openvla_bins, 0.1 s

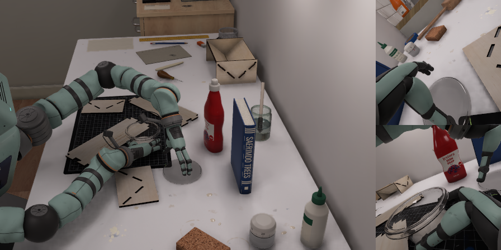R -144 57 1496, -1 -23 97, 100 -2 1, 81, tips 13 -12 103, 18 87 105, 4 80 105. L -38 118 1366, -5 88 47, -50 -43 75, 81, tips 13 25 94, 18 -104 94, 3 -105 96. Camera 847, -1 -85 -52

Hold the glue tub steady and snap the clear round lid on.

128 128 128 128 128 128 214 128 132 129 128 126 129 128 131 128 128 129 128 128 128 128 255 128 128 128 128 128 128 128 128 128
